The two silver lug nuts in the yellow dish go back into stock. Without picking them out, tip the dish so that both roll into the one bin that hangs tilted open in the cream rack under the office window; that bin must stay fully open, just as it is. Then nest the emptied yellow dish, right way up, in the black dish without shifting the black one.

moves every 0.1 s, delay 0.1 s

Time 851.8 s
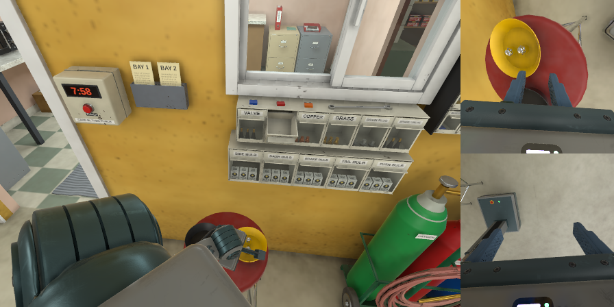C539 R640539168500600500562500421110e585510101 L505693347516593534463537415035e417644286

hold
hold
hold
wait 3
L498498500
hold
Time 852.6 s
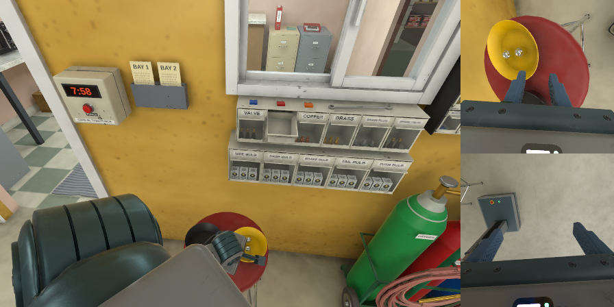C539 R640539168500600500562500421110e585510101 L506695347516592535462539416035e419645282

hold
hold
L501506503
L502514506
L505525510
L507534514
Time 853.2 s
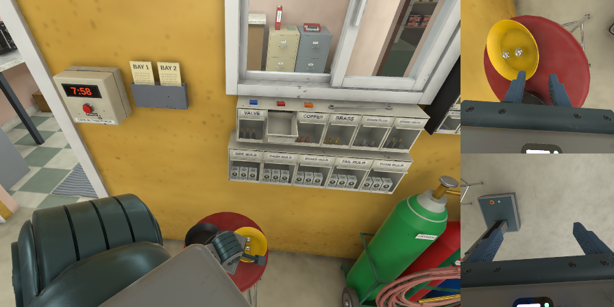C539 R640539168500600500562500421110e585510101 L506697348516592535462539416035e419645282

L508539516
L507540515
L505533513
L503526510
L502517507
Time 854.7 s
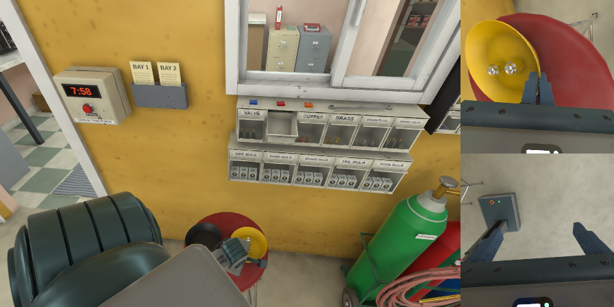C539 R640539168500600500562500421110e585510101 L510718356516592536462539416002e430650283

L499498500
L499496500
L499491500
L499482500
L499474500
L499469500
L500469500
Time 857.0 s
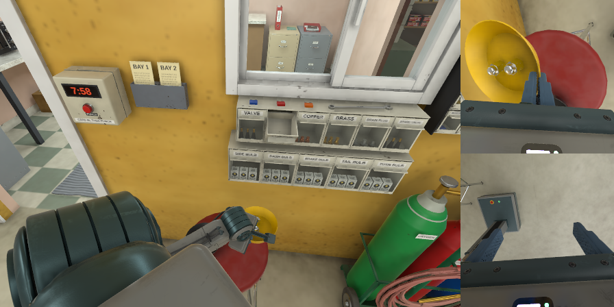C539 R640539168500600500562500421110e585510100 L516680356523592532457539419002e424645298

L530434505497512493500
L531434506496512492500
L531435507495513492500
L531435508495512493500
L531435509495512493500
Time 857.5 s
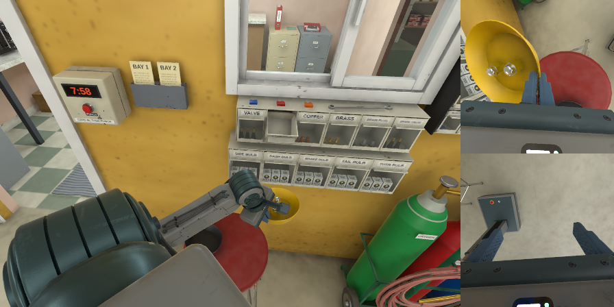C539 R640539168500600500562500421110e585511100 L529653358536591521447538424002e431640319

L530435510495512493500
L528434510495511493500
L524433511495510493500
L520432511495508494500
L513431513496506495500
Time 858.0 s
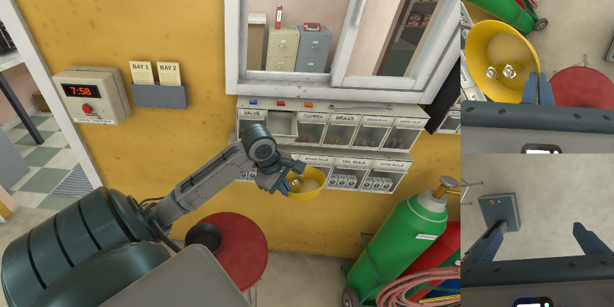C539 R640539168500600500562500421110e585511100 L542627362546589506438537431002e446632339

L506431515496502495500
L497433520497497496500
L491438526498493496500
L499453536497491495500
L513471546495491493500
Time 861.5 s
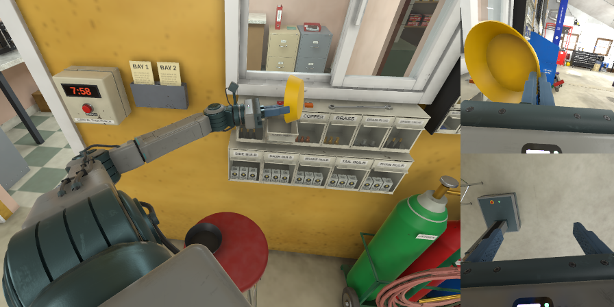C539 R640539168500600500562500421110e585510100 L543583402599484497496494400002e415599352

hold
L499497497
L500497496
hold
hold
hold
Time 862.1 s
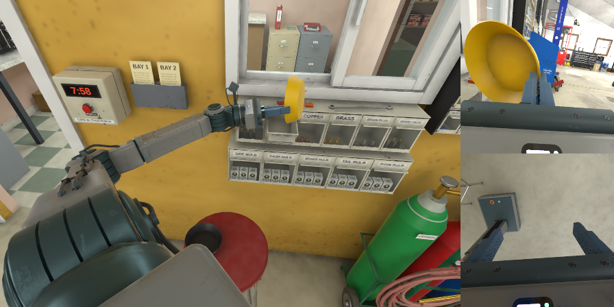C539 R640539168500600500562500421110e585510100 L543583402599484497496494400002e415599352

hold
L503499493499501498500
L508501485498502497500
L516504473495503496500
L522507462494504496500
L526512452493505496500
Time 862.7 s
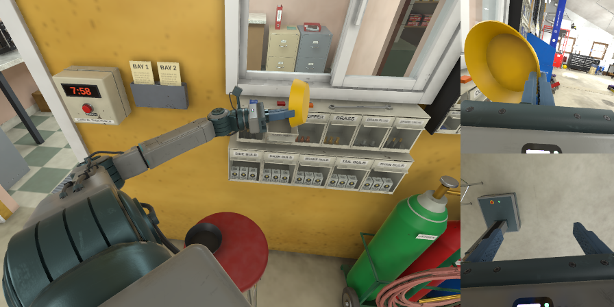C539 R640539168500600500562500421110e585510100 L547584396598482496494490401002e417603351

L527517445493506497500
L522528444495506502500
L515538447497505506500
L505550455501503512500
L496559464503502516500
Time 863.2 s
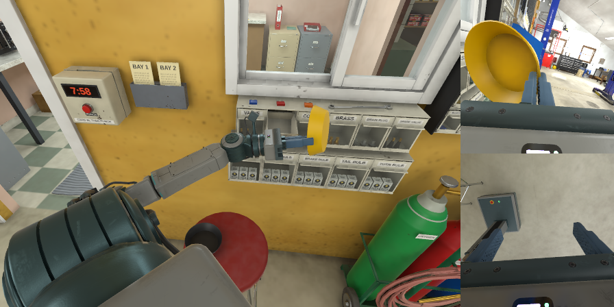C539 R639539168500600500562500421110e585510100 L556595375598483490487481403002e423621341

L487565474506502520500
L480567481507502522500
L475566487508502522500
L471564491508502522500
L468561494508502522500
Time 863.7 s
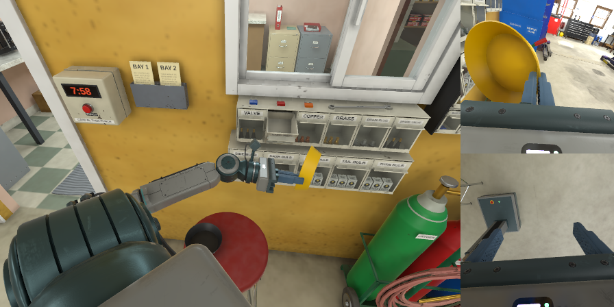C539 R640539168500600500562500421110e585510100 L551623365598513488489486402002e416622334

L465559496508502523500
L462556498508502523500
L460554499507503523500
L459552501507502522500
L458550502507502522500
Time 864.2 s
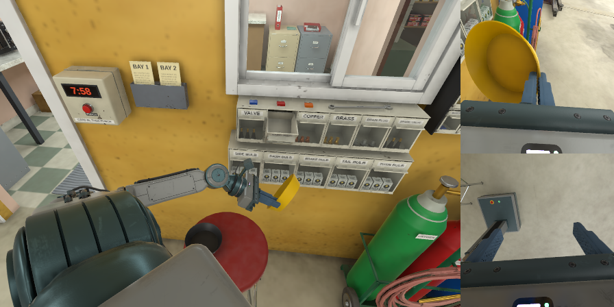C539 R640539168500600500562500421110e585510100 L536648364588546488490493401002e406615333

L459547504507501522500
L461543506506499523500
L465539505505497523500
L469535504505495523500
L471531499505493522500
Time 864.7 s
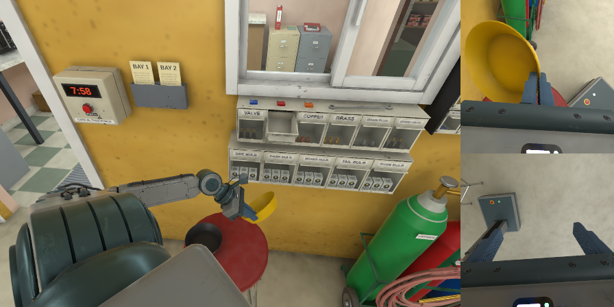C539 R640539168500600500562500421110e585510100 L520668366567573493492498400002e402611332

L470528495505492522500
L465525491505492521500
L460524489506493521500
L457523490508493521500
L455523491509492521500
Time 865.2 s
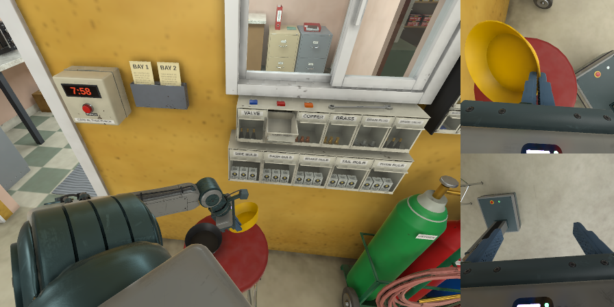C539 R640539168500600500562500421110e585510100 L505680364541591505503505400002e401615327

L455523493510491520500
L455524494511491518500
L457524495513491517500
L458524495513490517500
L463523494513490515500
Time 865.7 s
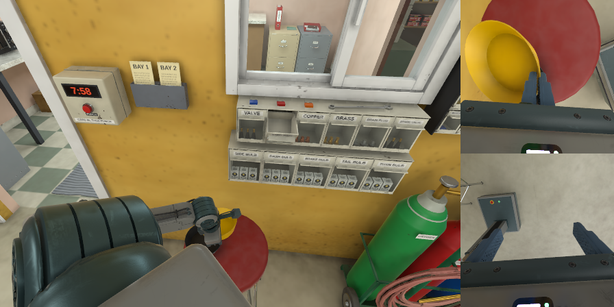C539 R640539168500600500562500421110e585510100 L487691362513596524512522403002e398620316

L469521494512491513500
L477516494509493510500
L484511494507495507500
L491506496504497504500
hold
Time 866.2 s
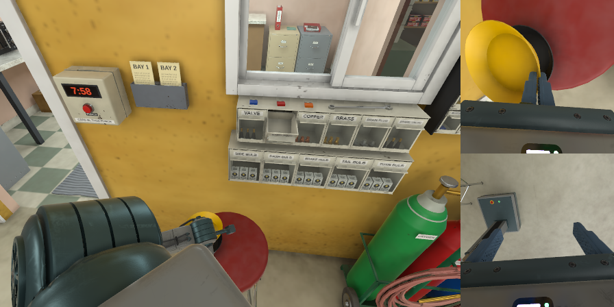C539 R640539168500600500562500421110e585510101 L476698360494593537518538409002e400628302

hold
hold
L499499499501500501500
hold
L499503499
L500510500
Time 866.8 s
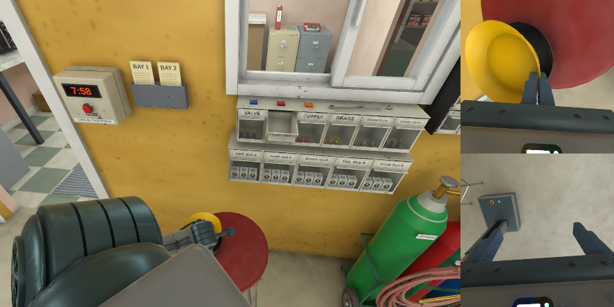C539 R640539168500600500562500421110e585510100 L475699360492592538518539410002e401630299

L500518500
L499523500
L499523500
L499520500
L500514500
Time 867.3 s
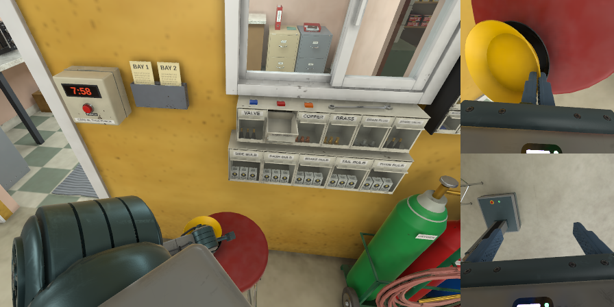C539 R640539168500600500562500421110e585510100 L475707360492592538518539410002e404634295

L499510500
L499506500
hold
hold
hold
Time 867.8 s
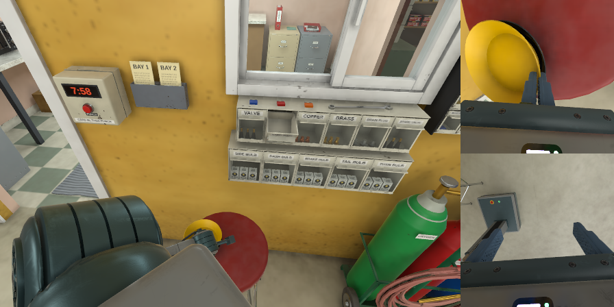C539 R640539168500600500562500421110e585510100 L475712360492592538518539410002e406636293

hold
hold
hold
L500499501
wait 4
L499499500500500500513
hold
hold
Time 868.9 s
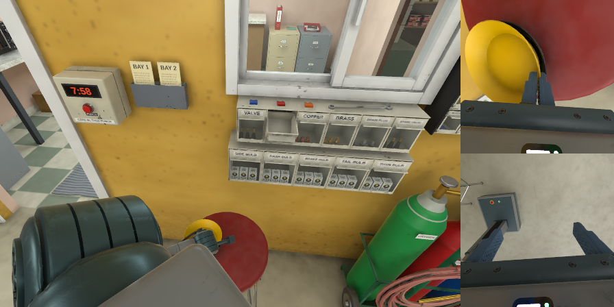C539 R640539168500600500562500421110e585510100 L476712360492592538518539410002e407636293

hold
hold
hold
L499497498
L500493497
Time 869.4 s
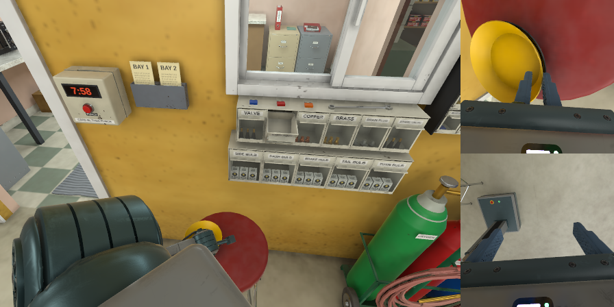C539 R640539168500600500562500421110e585510101 L476712360492592538518539410015e407636293

L500484494500500500517
L501473490
L502461486500500500539
L503450482
L503445480500500500540
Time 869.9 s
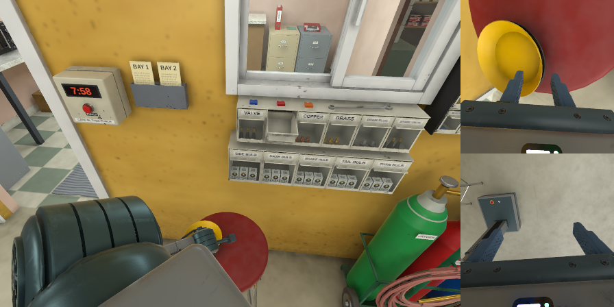C539 R640539168500600500562500421110e585510100 L476704357492592538518539410053e403633294

L503443481500500500538
L503450483
L502461488
L501475492
hold
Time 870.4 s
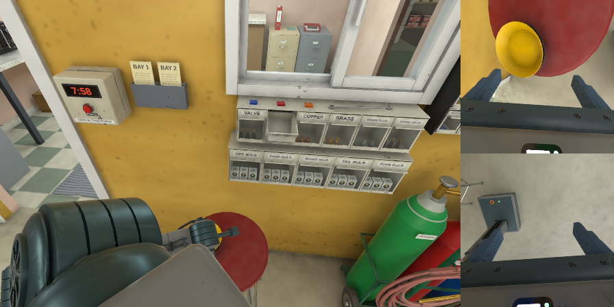C539 R640539168500600500562500421110e585510101 L478683350492592538518539410110e397626300

hold
hold
hold
hold
hold
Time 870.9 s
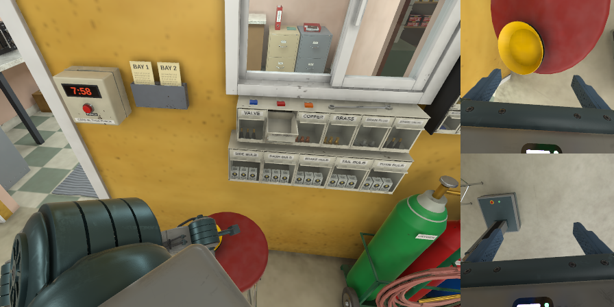C539 R640539168500600500562500421110e585510101 L478680349492592538518539410110e396625301

hold
hold
hold
hold
hold
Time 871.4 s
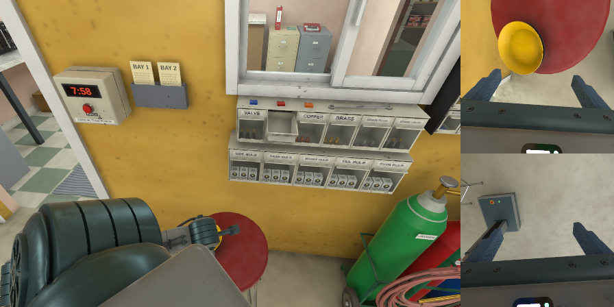C539 R640539168500600500562500421110e585510101 L478680349492592538518539410110e396625301

done
